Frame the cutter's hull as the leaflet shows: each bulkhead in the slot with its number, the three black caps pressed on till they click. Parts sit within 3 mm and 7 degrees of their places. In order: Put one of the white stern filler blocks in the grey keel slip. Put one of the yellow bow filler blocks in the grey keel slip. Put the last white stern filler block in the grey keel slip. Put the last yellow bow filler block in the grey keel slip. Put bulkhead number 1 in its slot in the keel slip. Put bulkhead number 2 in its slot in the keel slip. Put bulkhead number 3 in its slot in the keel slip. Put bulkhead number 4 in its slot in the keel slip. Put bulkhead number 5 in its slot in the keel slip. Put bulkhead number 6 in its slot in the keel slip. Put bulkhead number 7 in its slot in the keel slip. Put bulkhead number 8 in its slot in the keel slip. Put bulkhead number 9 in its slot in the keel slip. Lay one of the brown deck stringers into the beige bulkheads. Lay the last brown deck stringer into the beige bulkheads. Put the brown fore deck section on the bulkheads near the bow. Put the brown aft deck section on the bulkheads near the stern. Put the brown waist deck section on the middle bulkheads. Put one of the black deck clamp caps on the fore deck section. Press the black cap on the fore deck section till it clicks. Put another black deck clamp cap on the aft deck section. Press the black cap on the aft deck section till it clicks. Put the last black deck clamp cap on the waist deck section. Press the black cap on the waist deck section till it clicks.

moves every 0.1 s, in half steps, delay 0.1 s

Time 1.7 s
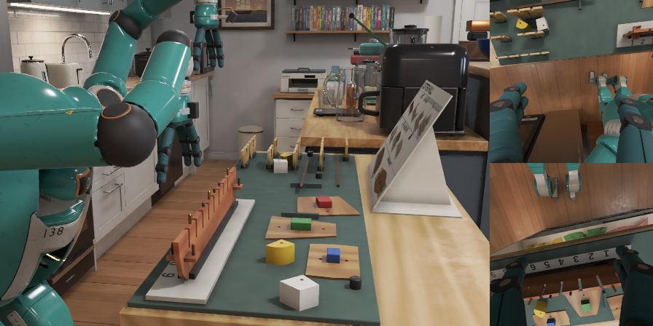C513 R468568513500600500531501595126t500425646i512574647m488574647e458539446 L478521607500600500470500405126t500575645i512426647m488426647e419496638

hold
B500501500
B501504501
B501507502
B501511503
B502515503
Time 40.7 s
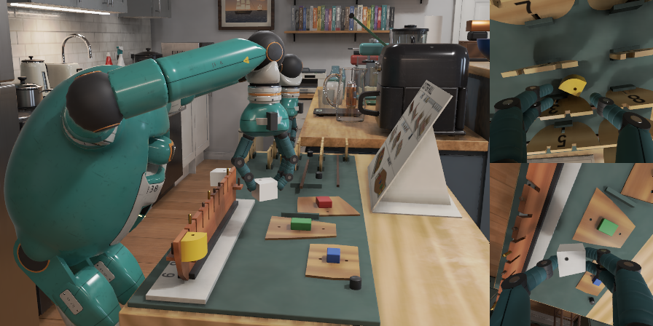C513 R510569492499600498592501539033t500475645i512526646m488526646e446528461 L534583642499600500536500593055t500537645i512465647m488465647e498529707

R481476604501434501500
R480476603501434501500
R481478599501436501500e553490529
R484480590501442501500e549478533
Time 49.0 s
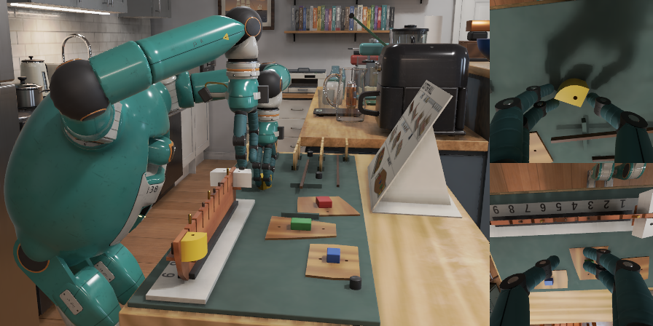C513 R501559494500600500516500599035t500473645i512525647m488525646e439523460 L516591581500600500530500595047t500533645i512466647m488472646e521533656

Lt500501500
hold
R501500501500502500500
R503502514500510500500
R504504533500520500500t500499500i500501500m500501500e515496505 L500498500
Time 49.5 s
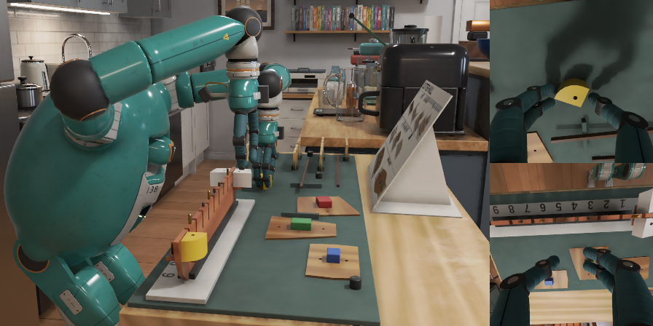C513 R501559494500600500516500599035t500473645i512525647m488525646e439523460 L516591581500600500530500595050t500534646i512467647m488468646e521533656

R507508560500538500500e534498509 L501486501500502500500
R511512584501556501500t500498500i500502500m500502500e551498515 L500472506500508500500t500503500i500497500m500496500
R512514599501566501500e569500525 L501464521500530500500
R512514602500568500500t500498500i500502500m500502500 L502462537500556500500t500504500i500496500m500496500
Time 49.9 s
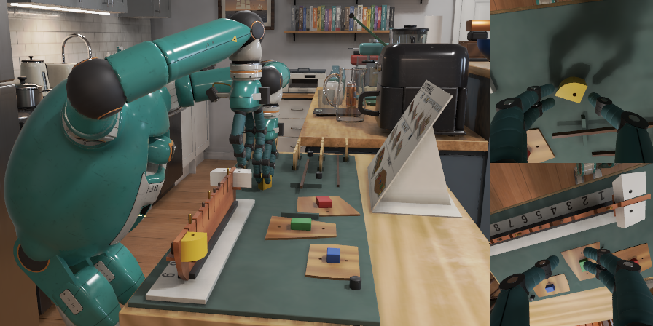C513 R503561506500600500543501590036t500472645i512526647m488526646e447523463 L516588581501600500532500595051t500534646i512467647m488467646e520531656

R512514605500570500500 L502468548500572500500t500505500i500495500m500495500
R512514605503572500500t500498500i500502500m500502500 L502476554500580500500
R511516603503572500500 L503482555500584500500t500506500i500494500m500493500
R512514596501566501500e567490555 L503484555500584500500t500503500i500496500m500496500
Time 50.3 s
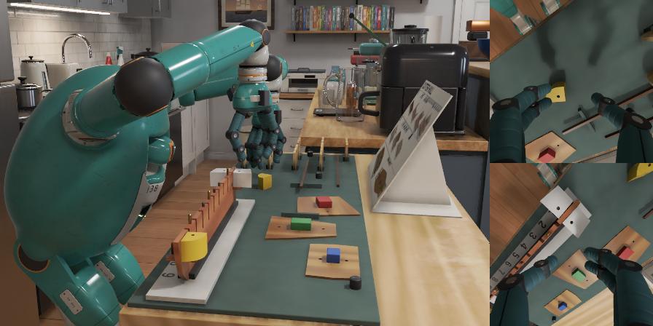C513 R506564529500600499582501557040t500471645i512528647m488528646e464523471 L517581591501600500574500567061t500540646i512462647m488462646e519529666

R510510577500552500500m500501500 L502484557500584500500t500507500i500493500m500493500
R506508552501538499500 L502484557500586500500t500504500i500496500m500497500
R504508538501526499500 L502484554501586499500t500508500i500492500m500492500
R505512534500524500500t500499500i500501500m500501500 L503484552501584499500t500504500i500496500m500496500
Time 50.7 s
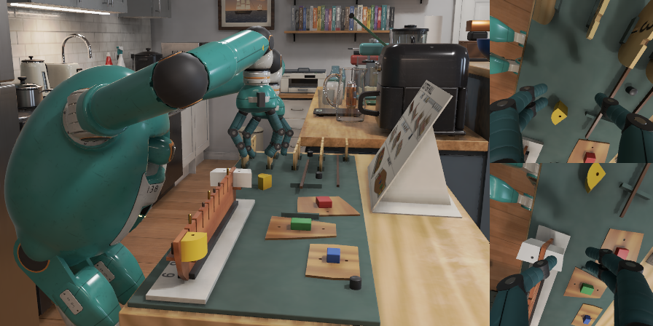C513 R508567546499600499598501520042t500470645i512529647m488529646e476521481 L517577603500600499600500510073t500545646i512456647m488456646e516531678

R508520554500536500500 L502486554501584501500t500508500i500492500m500491500e479500548
R510530577501550501500t500498500i500502500m500502500 L503490555501584501500t500503500i500497500m500497500e477498548
R511536592501560501500 L503494555500586500500t500509500i500491500m500491500
R511538595500566500500i500502500m500502500 L503496555500584500500t500503500i500497500m500498500
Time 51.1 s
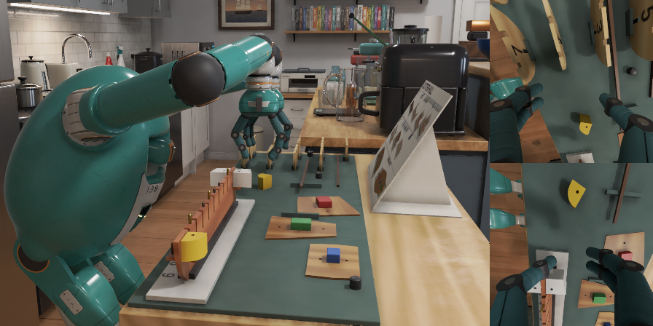C513 R510571558499600499600501493044t500469645i512530647m488530647e484522490 L518574615500600500586500449086t500552646i512449647m488449647e512531689

R510538594500564497500t500499500 L502498557501584499500t500509500i500491500m500491500
R510536585501558499500 L502498554501584499500t500502500i500498500m500498500
R507532560500540500500e522502548 L502500551500582500500t500509500i500491500m500491500
R505528531500522500500 L502502548500578500500t500502500i500498500m500498500
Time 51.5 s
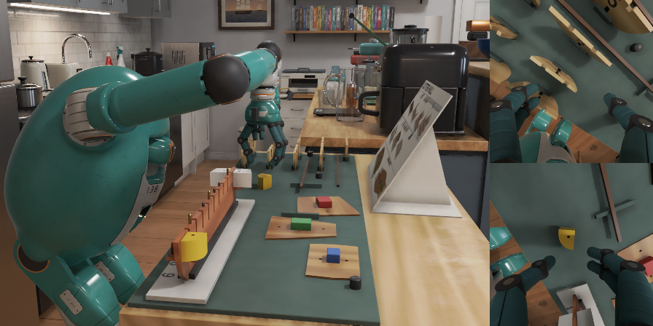C513 R512579578499600499586500449047t500468645i512531647m488532646e494523507 L519574627501600500538500408100t500559646i512442647m488442647e505533699

R501516513501510499500 L502508537500556500500t500507500i500493500m500493500
L501514521501532501500i500496499
L500510508500516500500
hold
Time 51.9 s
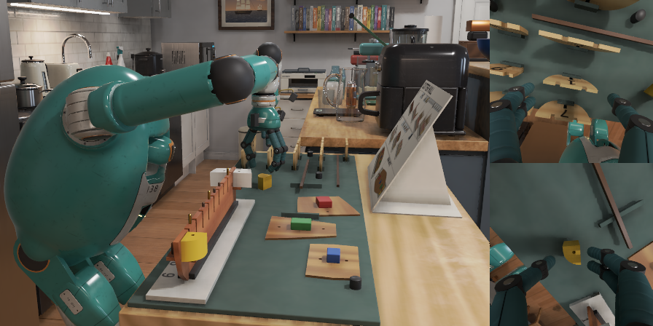C513 R513583582499600499580500440047t500467645i512531647m488532646e495523511 L519575635500600500497500400112t500565646i512436647m488436647e500534706

R500500500 L500502500
hold
hold
hold
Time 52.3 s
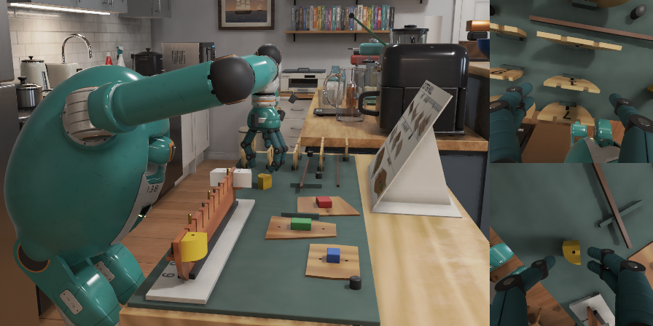C513 R513583582499600499580500440047t500467645i512531647m488532646e495523510 L519576636500600500494500400115t500567646i512435646m488435647e500534706

R500514500500496500500t500502500i500498500m500498500
R501526501501492501500t500505499i500495499m500496499
R501530501t500505500i500495500m500495500
R503524500t500501500i500498500m500499500
